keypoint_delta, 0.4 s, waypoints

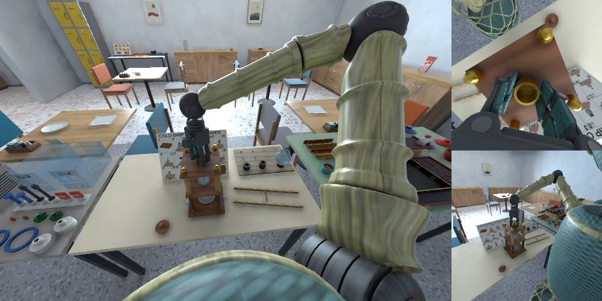R -108 440 464, -1 100 1, -78 -1 63, 47. Base. Head -27 41. Camera 773, 0 66 76, 100 0 0

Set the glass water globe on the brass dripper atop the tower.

R501495501507500491490500505 B500500500
